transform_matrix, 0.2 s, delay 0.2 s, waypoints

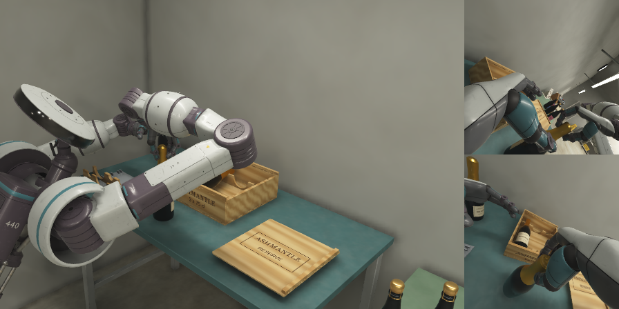R 588 45 276, 0 0 -100, 97 -23 -1, 23, tips 21 35 153, 30 82 155, 6 74 152. L 687 211 283, -51 -86 0, -86 51 0, 108, tips 21 6 153, 30 -123 155, 6 -122 155. Base. Camera -405 -1176 930, 69 61 -38, 67 -74 4
right matrix: 0.228 0.974 -0.005 0.588 0.974 -0.228 0.001 0.045 0.000 -0.005 -1.000 0.276; gripper: 0.023; thumb: 0.021 0.035 0.153; index: 0.030 0.082 0.155; middle: 0.006 0.074 0.152
left matrix: -0.003 -0.858 -0.514 0.687 -0.002 0.514 -0.858 0.211 1.000 -0.002 -0.003 0.283; gripper: 0.108; thumb: 0.021 0.006 0.153; index: 0.030 -0.123 0.155; middle: 0.006 -0.122 0.155
base: 0.000 0.000 0.000

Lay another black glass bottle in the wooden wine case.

right matrix: 0.232 0.973 -0.006 0.588 0.973 -0.232 0.005 0.045 0.003 -0.007 -1.000 0.287; gripper: 0.007; thumb: 0.024 0.059 0.146; index: 0.029 0.062 0.149; middle: 0.006 0.072 0.152
left matrix: 0.002 -0.859 -0.512 0.687 -0.001 0.512 -0.859 0.211 1.000 0.002 0.000 0.283
base: 0.000 0.000 0.001
